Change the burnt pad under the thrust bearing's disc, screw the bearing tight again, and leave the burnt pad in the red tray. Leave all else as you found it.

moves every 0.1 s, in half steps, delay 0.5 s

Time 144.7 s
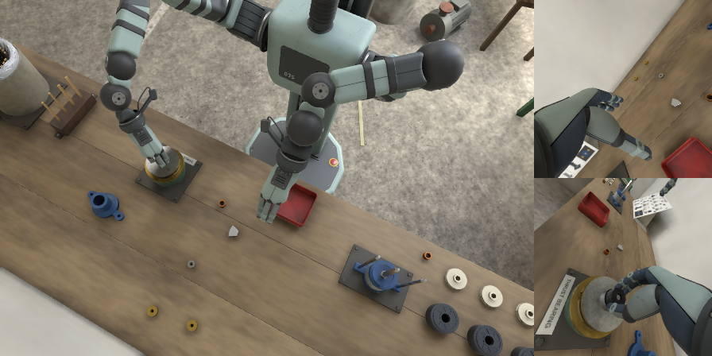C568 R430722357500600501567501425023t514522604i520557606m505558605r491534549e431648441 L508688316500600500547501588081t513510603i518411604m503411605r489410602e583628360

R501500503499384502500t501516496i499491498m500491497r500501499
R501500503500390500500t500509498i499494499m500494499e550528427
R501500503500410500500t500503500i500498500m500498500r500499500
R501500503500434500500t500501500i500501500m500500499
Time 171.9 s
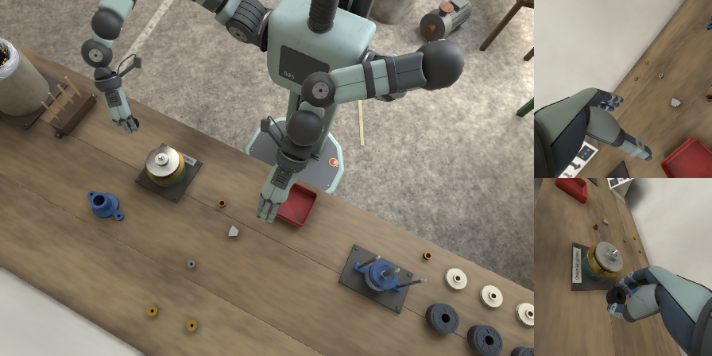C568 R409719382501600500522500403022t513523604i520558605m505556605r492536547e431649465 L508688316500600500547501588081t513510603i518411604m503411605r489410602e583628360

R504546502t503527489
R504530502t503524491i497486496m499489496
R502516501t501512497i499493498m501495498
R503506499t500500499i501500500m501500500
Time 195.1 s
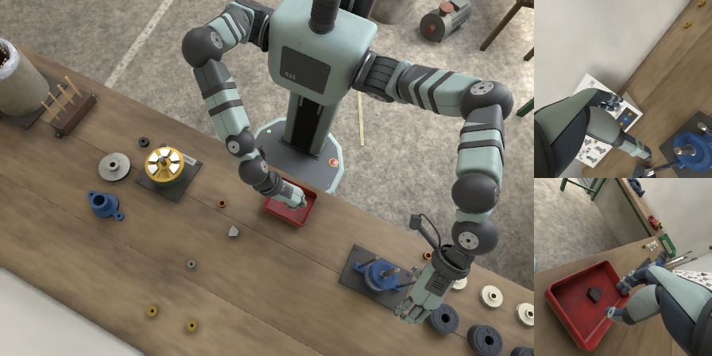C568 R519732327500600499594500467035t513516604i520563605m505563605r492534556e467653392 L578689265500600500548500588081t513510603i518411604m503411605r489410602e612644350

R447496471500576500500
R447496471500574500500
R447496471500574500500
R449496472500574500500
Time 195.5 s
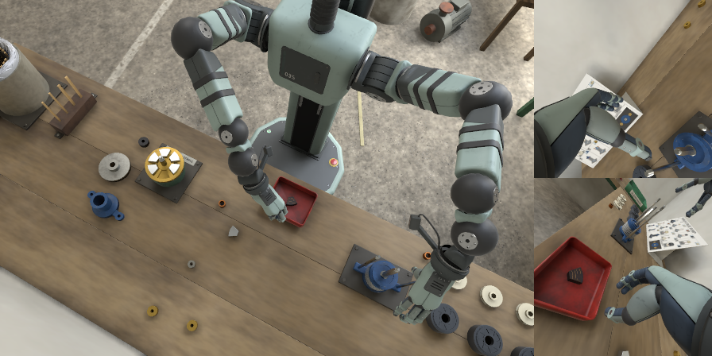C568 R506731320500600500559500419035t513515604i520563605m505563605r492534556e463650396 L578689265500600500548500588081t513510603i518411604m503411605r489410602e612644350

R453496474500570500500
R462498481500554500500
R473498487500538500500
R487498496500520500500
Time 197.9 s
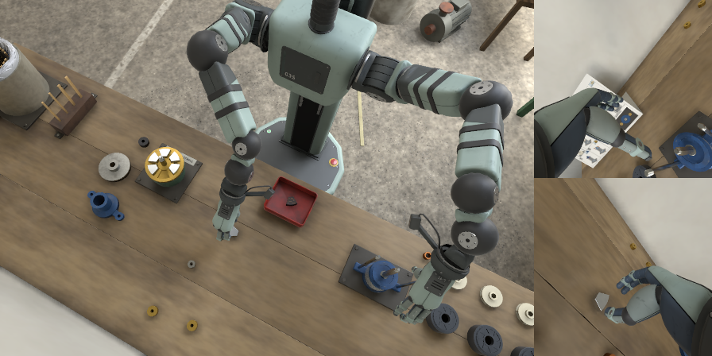C568 R480741310500600500456500410036t513515604i520563605m505563605r492534556e471656389 L578689265500600500548500588081t513510603i518411604m503411605r489410602e612644350

R499504502
Rt500501500
hold
hold
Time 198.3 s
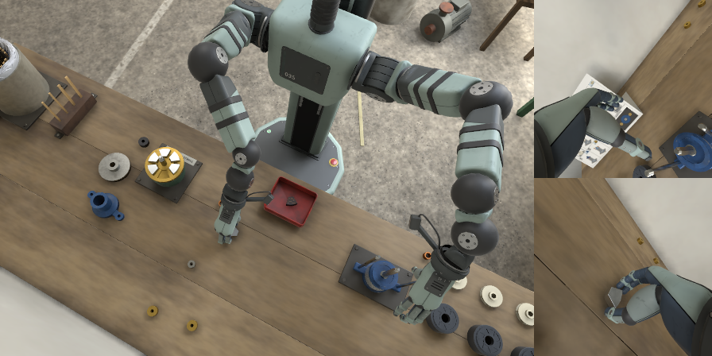C568 R480748310500600499456499410036t513515604i520563605m505563605r492534556e471660387 L578689265500600500548500588081t513510603i518411604m503411605r489410602e612644350

R500496504
R500488504t500502500i500498500m500499500
Rt500505500i500495500m500495500
R501492503i500495500
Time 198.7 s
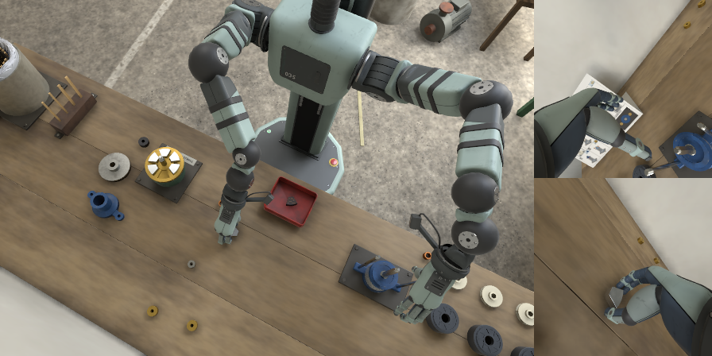C568 R480748310500600499456499410036t513515604i520563605m505563605r492534556e471660387 L578689265500600500548500588081t513510603i518411604m503411605r489410602e612644350

R500496504t500504500i500494500m500495500
Rt500504500i500494500m500495500
Rt500499500i500499500m500495500
Rm500495500
Rm500495500
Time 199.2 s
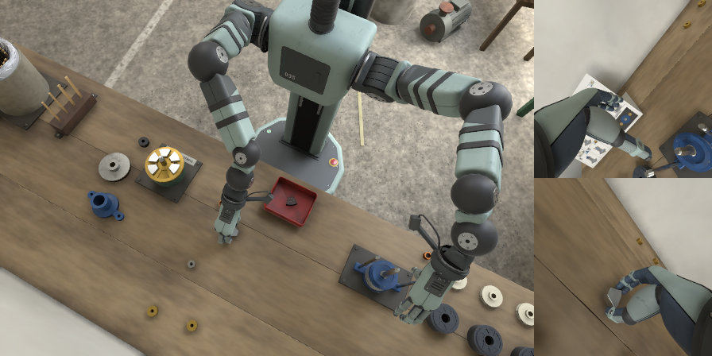C568 R480746310500600500456499410030t513518604i520560605m505560605r492534556e471659388 L578689265500600500548500588081t513510603i518411604m503411605r489410602e612644350

Rm500494500
Rt500504499i500497499m500499499
Rt500509499i499495499m500499499r500500498
Rt500510498i499495499m500499498
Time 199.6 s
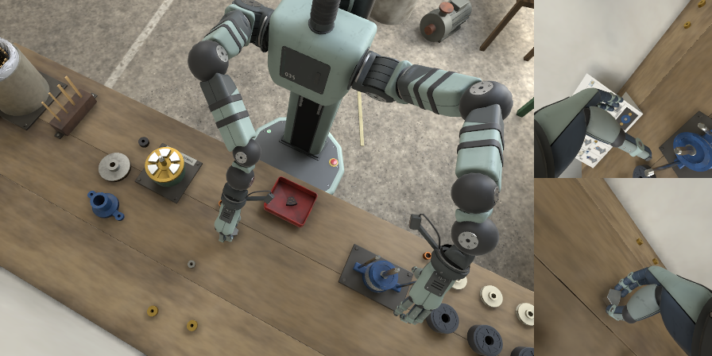C568 R480746310500600499456499410024t513519605i520557606m505555605r492534556e471659388 L578689265500600500548500588081t513510603i518411604m503411605r489410602e612644350

R499496502i499494499m500497499r500500497
R499488502
R501478503t501507499i499493499m500496499r500500498
R500472504t501508499r500500498
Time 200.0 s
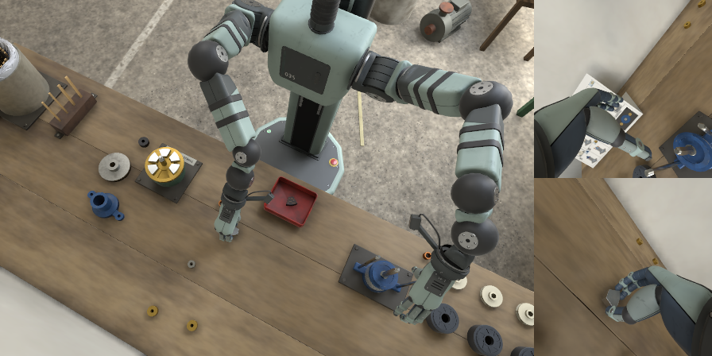C568 R480746310500600499456499410023t513518604i520557606m505551606r492534556e471659388 L578689265500600500548500588081t513510603i518411604m503411605r489410602e612644350

R498472504i499493498r500500498
R498482504t502509498m500498499r500500498
Rt502510498r500500498
Rt502511498r500500498
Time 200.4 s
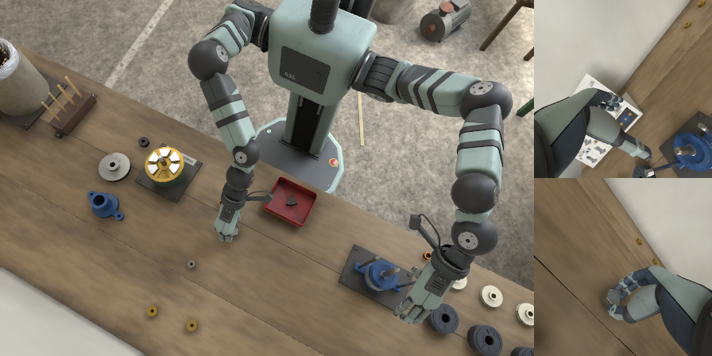C568 R480745310500600500456499410021t512520604i520557606m505551605r492534552e471658388 L578689265500600500548500588081t513510603i518411604m503411605r489410602e612644350

Rt501512497i499492498m500497499r500501498
R499494502
R499478502
R498456504500498500500r500501499
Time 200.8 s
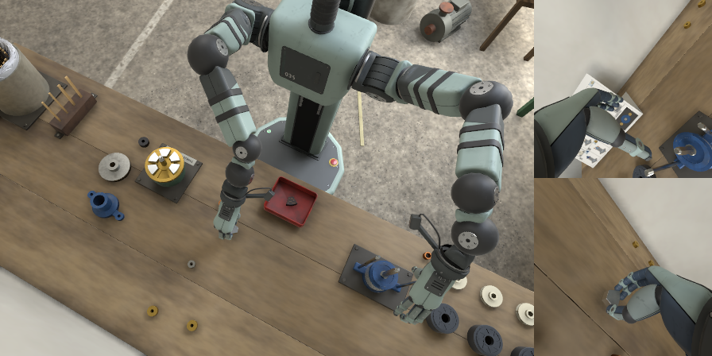C568 R480741310500600499456499410021t513520605i520556606m505550605r492534550e471656389 L578689265500600500548500588081t513510603i518411604m503411605r489410602e612644350

R493426510500492500500
R485406517500482500500
R465402529499464502500
R448416541500446504500
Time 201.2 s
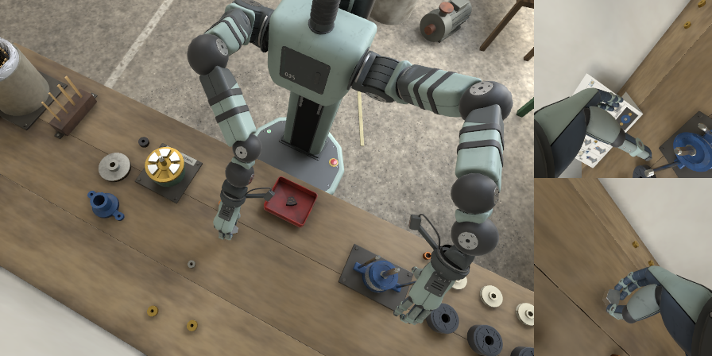C568 R480741310500600500456500410020t513521604i520557606m505550605r492534548e471656389 L578689265500600500548500588081t513510603i518411604m503411605r489410602e612644350

R433444549499432506500e407478579
R428472554497426505500
R428488555497424505500
R430496555497424505500
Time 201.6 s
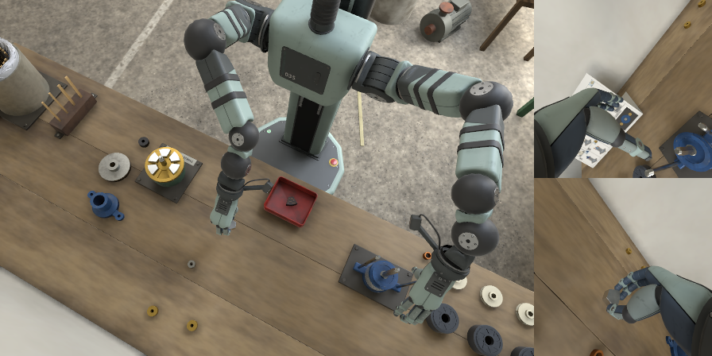C568 R478725312500600500464499407020t513521604i520557606m505550605r492535547e466645399 L578689265500600500548500588081t513510603i518411604m503411605r489410602e612644350

R428498555496422504500
R428498555494422504500
R428498555494422504500
R428500555496424503500
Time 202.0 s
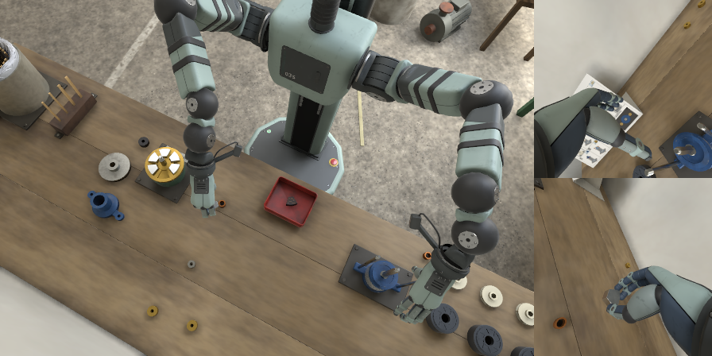C568 R466715320497600498506498400020t513521604i521557606m505550605r492535547e452642411 L578689265500600500548500588081t513510603i518411604m503411605r489410602e612643350

R428500555496424503500
R431504553495426502500
R445526542496442500500
R465550529498460499500
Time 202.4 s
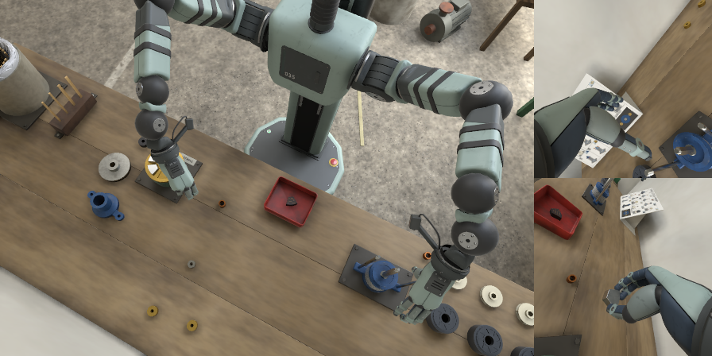C568 R449715333496600493563496423020t513521604i521557606m505550605r492535547e437647424 L578689265500600500548500588081t513510603i518411604m503411605r489410602e612644350

R483556516500480500500
R495548506
R501528503
hold
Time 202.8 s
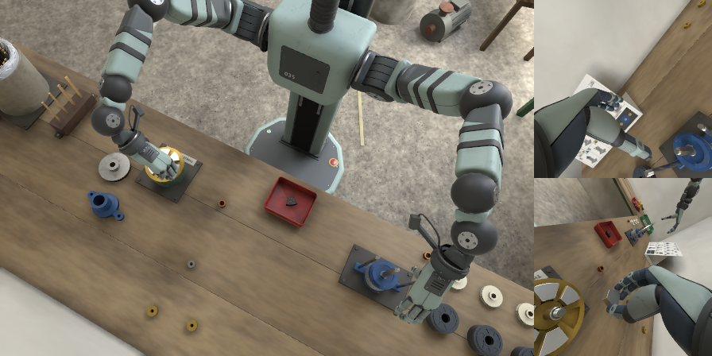C568 R434715343500599488594495466020t513521604i521557606m505550605r492535547e434653422 L578689265500600500548500588081t513510603i518411604m503411605r489410602e612644350

Rt502511497m500498499r500501500
hold
hold
hold
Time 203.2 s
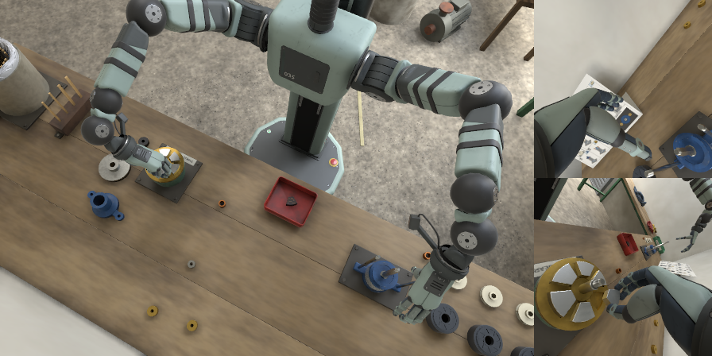C568 R431726346502599488598495478020t513521604i521557606m505550605r492535547e433658419 L578689265500600500548500588081t513510603i518411604m503411605r489410602e613644350

R502498501
R504498502
hold
hold
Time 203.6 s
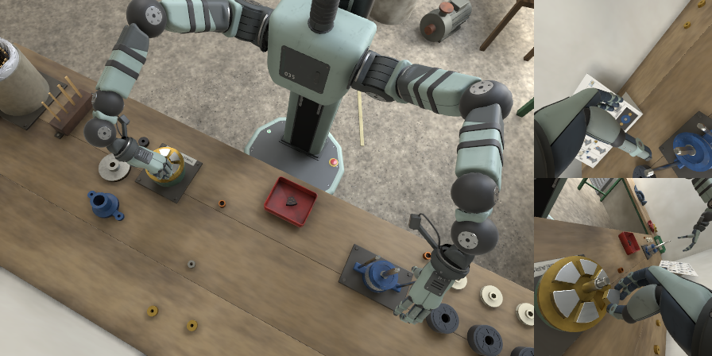C568 R431727346502599488597495478020t513521604i521557606m505550605r492536547e433658419 L578689265500600500548500588081t513510603i518411604m503411605r489410602e613644350

hold
R498502504
R496504503501502498500i498491498m500499500
R496508503
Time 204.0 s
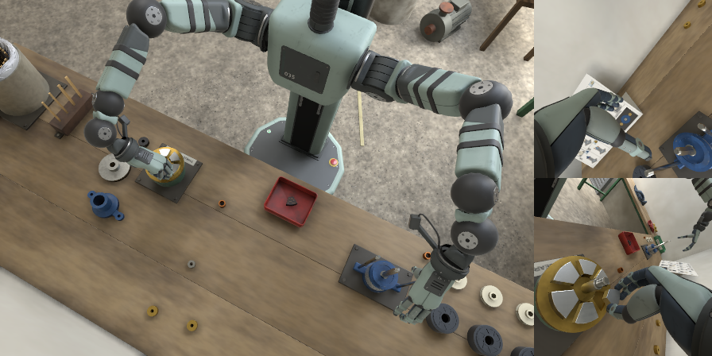C568 R431727346502599488597495478020t513521604i521557606m505550605r492536547e433658419 L578689265500600500548500588081t513510603i518411604m503411605r489410602e613644350

R499510502501500498500
R501510503
R501508503
R500506504
R500504504
R502502505
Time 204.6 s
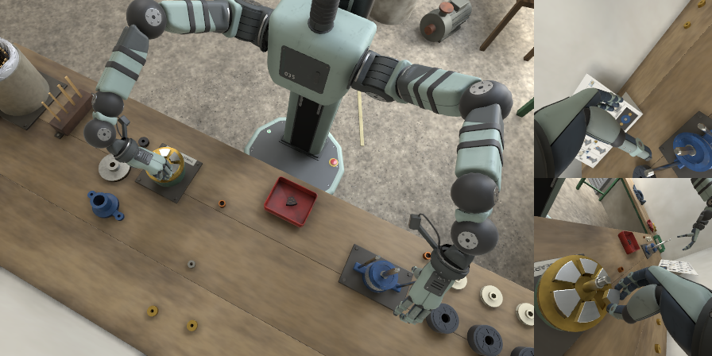C568 R431728346503599489597495477020t513521604i520557606m505550605r492536547e433660418 L578689265500600500548500588081t513510603i518411604m503411605r489410602e613644350

R501500507
R500498509
R500498509
R500498509
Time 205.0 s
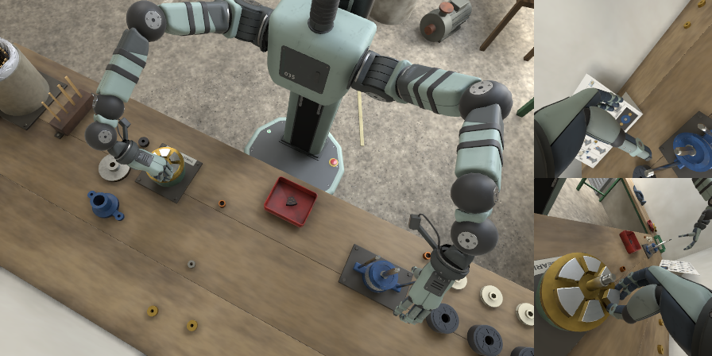C568 R431730346503599489597494478020t513521604i520557606m505550605r492536547e432660418 L578689265500600500548500588081t513510603i518411604m503411605r489410602e613644350

Rt500510498i499490497
R500498504502500501500
R501500503504500500500
R500502500511500501500
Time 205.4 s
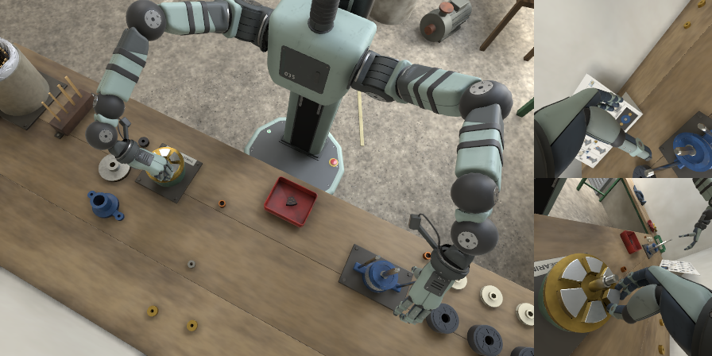C568 R431730347503599489597494478020t513521604i520557606m505550605r492536547e432660419 L578689265500600500548500588081t513510603i518411604m503411605r489410602e613644350

R501504498515500501500
R502504496518500500500
R502504496516500499500
R501502498511500501500
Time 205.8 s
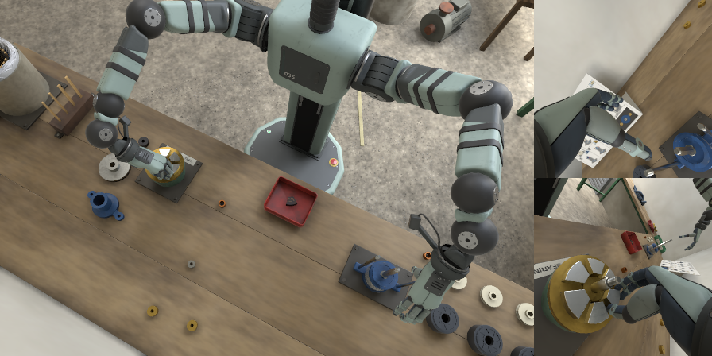C568 R431730348503599490597495478020t512521604i521557606m505550605r492536547e432660419 L578689265500600500548500588081t513510603i518411604m503411605r489410602e613644350

hold
hold
Rt502511497
hold
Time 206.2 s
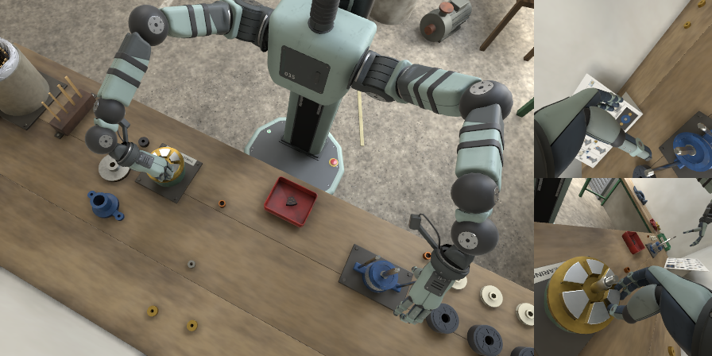C568 R431731347503600499597497477020t512521604i521556606m505550605r492536547e434661414 L578689265500600500548500588081t513510603i518411604m503411605r489410602e612644350

hold
Rt501505499i499495499m500499500
Rt499500500i500499500m500500501
Rt500499500i500501500m500501500
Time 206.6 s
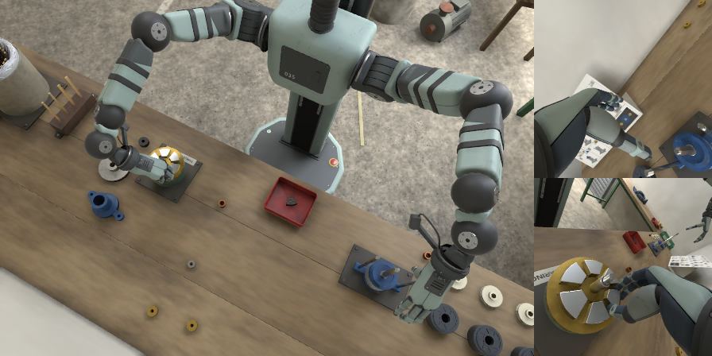C568 R431731347502600504597499477020t512521604i521557606m505550605r492536547e435662412 L578689265500600500548500588081t513510603i518411604m503411605r489410602e613644350

hold
Rt500499500i500501500m500502500
Ri500501500m500502500
Rt500497500i500502500m500503500
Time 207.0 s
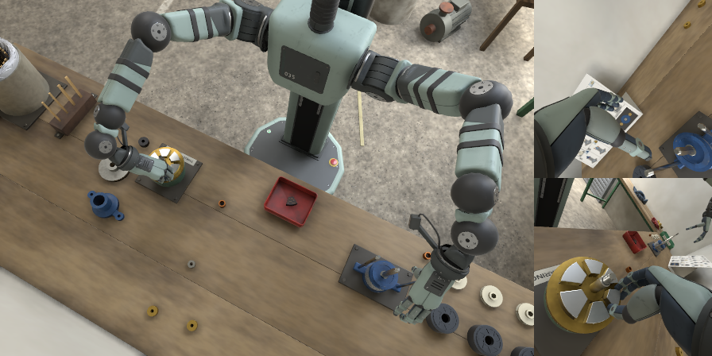C568 R431731347502600504597498477020t513521604i521557606m505550605r492536547e435662412 L578689265500600500548500588081t513510603i518411604m503411605r489410602e613644350

hold
R501496503t500496500m500501500
R499492502
R500484500
R500478500
R502472501i500499500r500500501
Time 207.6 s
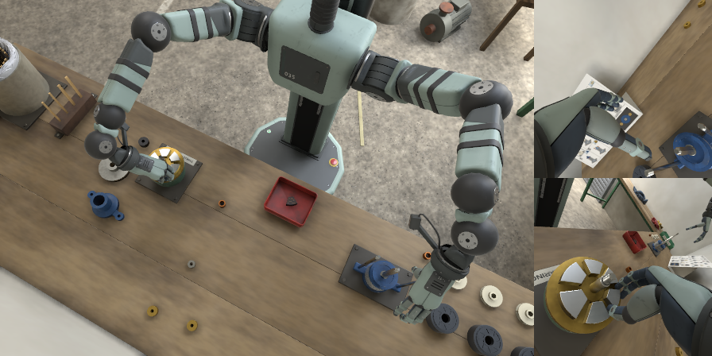C568 R431731347502600504597498477025t513519604i521560606m505553605r492536547e435662412 L578689265500600500548500588081t513510603i518411604m503411605r489410602e613644350

R502468501t500502501i499499500m500504500r500499504
R500472500t500504501r500499504
Rt500504500i499499500m500504500r500499504
Rr500499504
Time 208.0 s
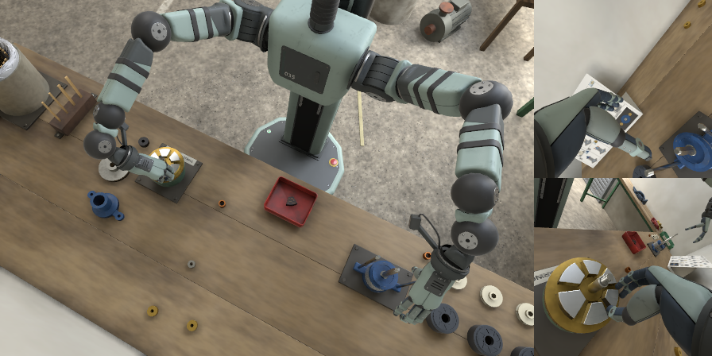C568 R431730346502600504597498477027t512517604i521560606m505554605r492536547e435662412 L578689265500600500548500588081t513510603i518411604m503411605r489410602e613644350

Rr500499504
Rr500499503
R501488503
R501470503
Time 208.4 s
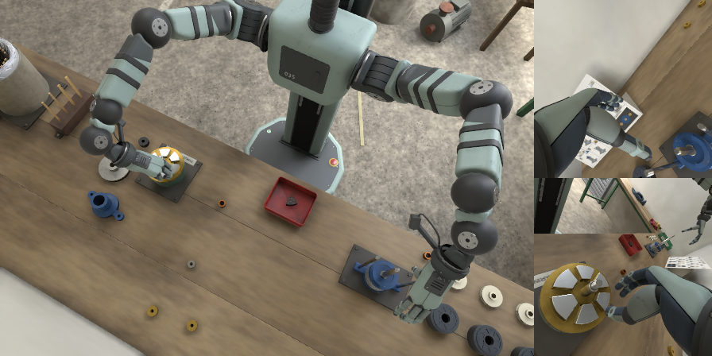C568 R431724346502600504597499477028t512518605i520560606m505557605r492535550e436660412 L578689265500600500548500588081t513510603i518411604m503411605r489410602e613644350

R485458508498514499500t500497500i500503500m500503500
R456462521498538499500t500493500i500506500m500507500
R431474530499558502500t500490500i500509500m500510500
R415488536499570502500i500507500
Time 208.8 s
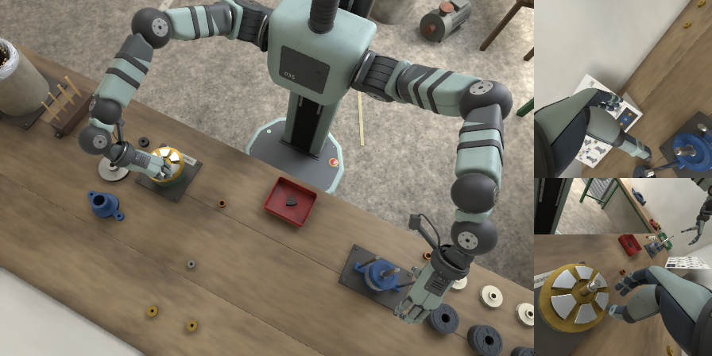C568 R431724346502600504597498477026t513520604i520559606m505559605r492534555e436660412 L578689265500600500548500588081t513510603i518411604m503411605r489410602e613644350

R411496536499574502500
R409498535499576502500
R410500533499576502500e479504559
R411502534498576504500e482506554
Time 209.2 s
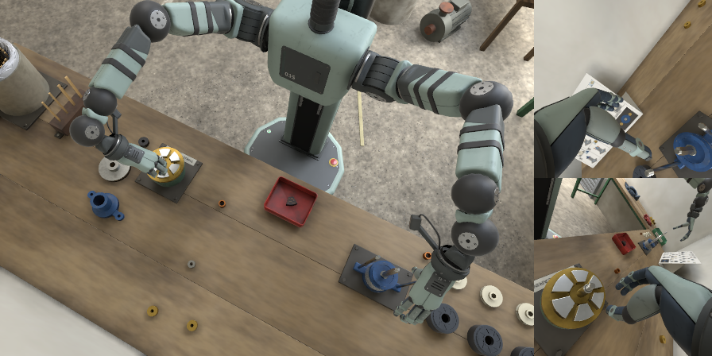C568 R425717348503600502592498460034t512516604i520563606m505563605r492534555e434656420 L578689265500600500548500588081t513510603i518411604m503411605r489410602e613644350

R419520531501568503500e484514541
R436546526501556503500
R456564516501538503500
R481558506499518502500
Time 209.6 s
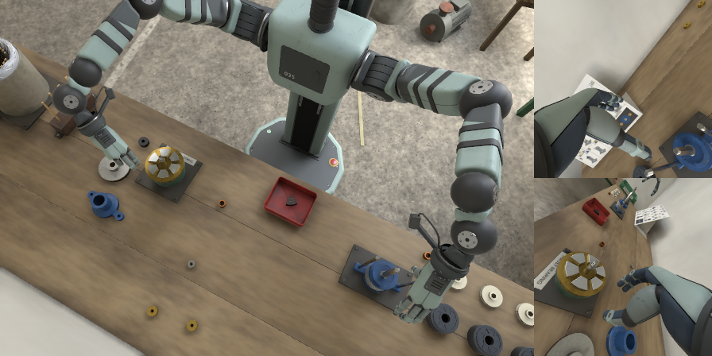C568 R409716354502600501564499423046t512510604i520568606m505569605r492534555e430654431 L578689265500600500548500588081t513510603i518411604m503411605r489410602e612644350

R496538503
R502516501
hold
hold
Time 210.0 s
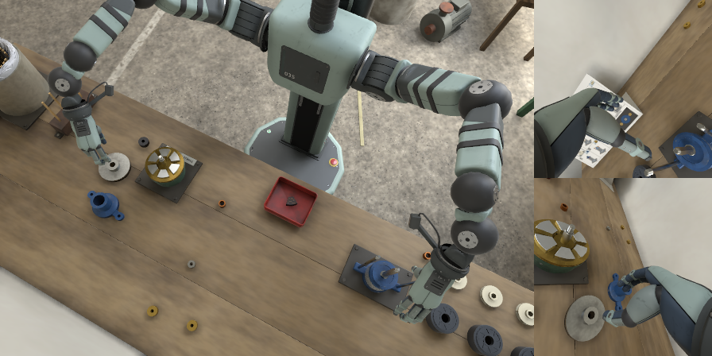C568 R391723361501600500516500401046t512510604i520568606m505569605r492534555e425658441 L578689265500600500548500588081t513510603i518411604m503411605r489410602e612644350

hold
hold
R501514503
R501534503
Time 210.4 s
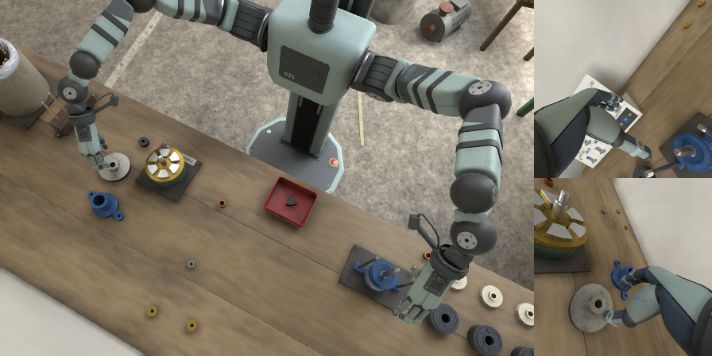C568 R389730361500600500511500401046t512510604i520568606m505569605r492534555e424661442 L577689265500600500548500588081t513510603i518411604m503411605r489410602e612644350

R501554503
R499560502t500503500i500498500m500498500
R499552502t500504500i500499500
R500538500t501511499i500495499m500495499r500500499
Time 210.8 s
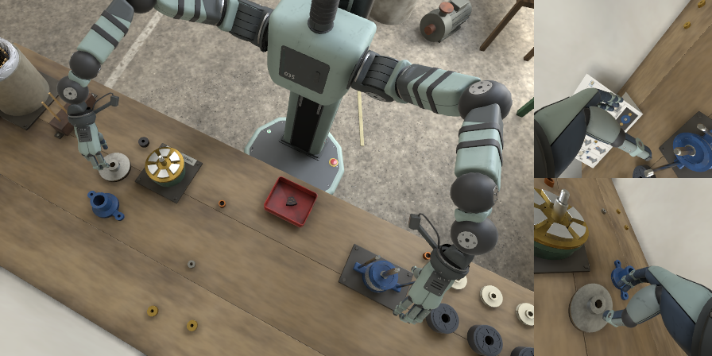C568 R389731361500600500511500401046t512510604i520568606m505569605r492534555e424661441 L578689265500600500548500588081t513510603i518411604m503411605r489410602e612644350

R504518502t500501500i500499500m500499500r500500501
R504504502500500500500t500498500m500499500
Ri500501500r500500501
Rt500501500i500497500m500498500
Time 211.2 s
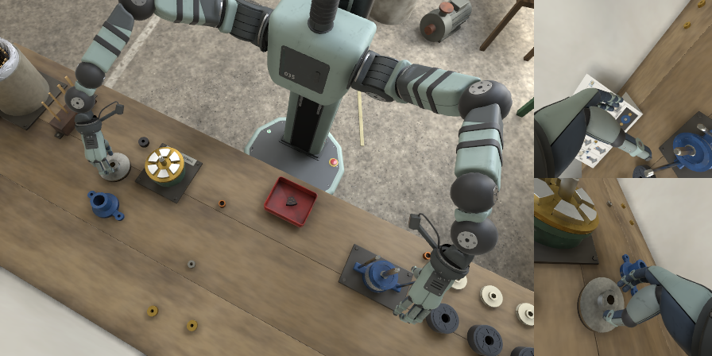C568 R389741361500600500512500401044t513511604i520568606m505568605r492534555e422665440 L578689265500600500548500588081t513510603i518411604m503411605r489410602e612644350

Rt500504500i500494500m500495500
hold
Rt500504500i500494500m500495500
R501498503t500504500i500494500m500495500
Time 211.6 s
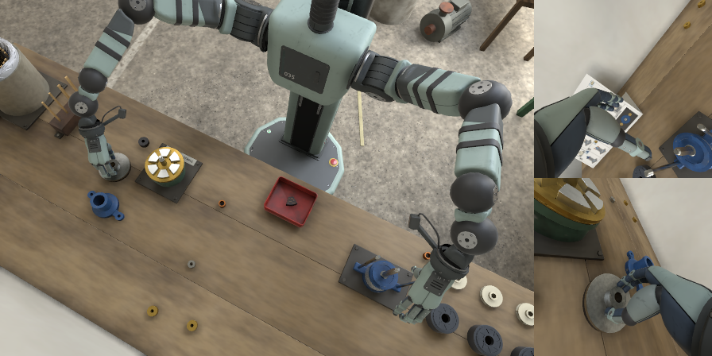C568 R389745361500600500512500401040t513513604i520566606m505566605r492534556e422668439 L578689265500600500548500588081t513510603i518411604m503411605r489410602e612644350

Rt500499500i500498500m500495500
Rt500501500i500497499m500499500
Rt501509498i499494498m500497498r500500499
Rt501518496i499490497m500494497r500500497
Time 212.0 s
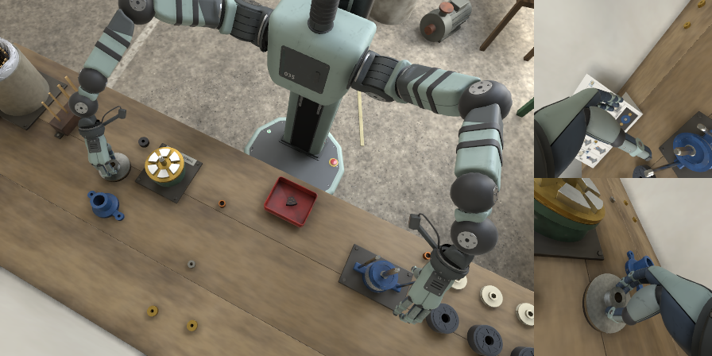C568 R389745361500600500512500401032t513516604i520561606m505562605r492534556e422668439 L578689265500600500548500588081t513510603i518411604m503411605r489410602e612644350

Rt502523494i498488497m500491497
R502496501t502521494
R502486501t502521494i498487497r500500498
R502474501r500500498
R502464501r500500498
R504464502
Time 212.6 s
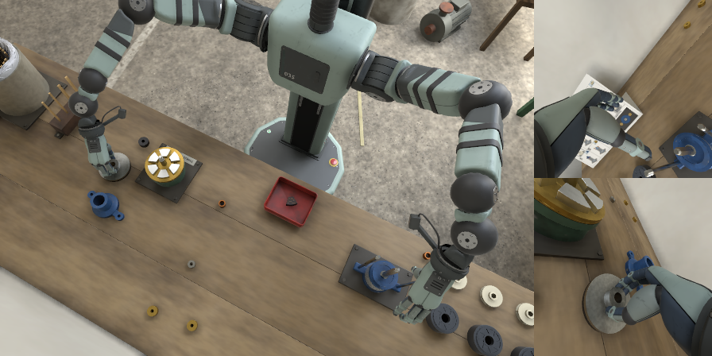C568 R389745361500600500512500401027t512518604i520558605m505558605r492534554e422668439 L578689265500600500548500588081t513510603i518411604m503411605r489410602e612644350

R504472502r500500498
hold
hold
R501496503r500501498
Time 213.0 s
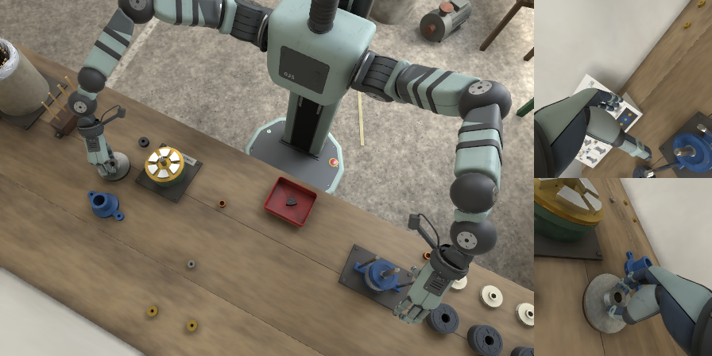C568 R389743361500600500512500401027t512519604i520558606m505558605r492534552e422667439 L577689265500600500548500588081t513510603i518411604m503411605r489410602e612644350

R501492503
R503478504
R504458502
R509432500r500501499
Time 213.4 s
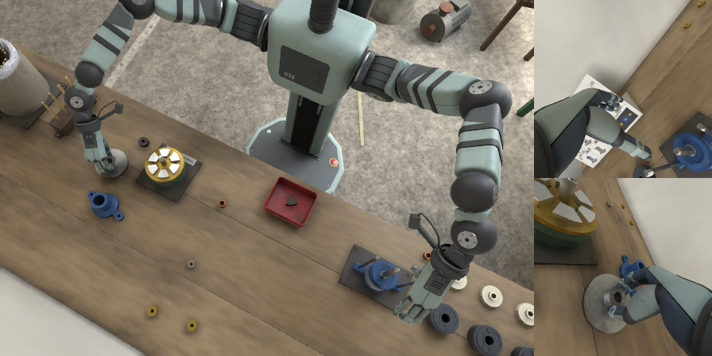C568 R389739361500600500512500401027t512519604i520558606m505558605r492534550e423664440 L578689265500600500548500588081t513510603i518411604m503411605r489410602e612644350

R515412501
R534406499502500501500
R555412496504500500500
R579434495504500500500e521460513
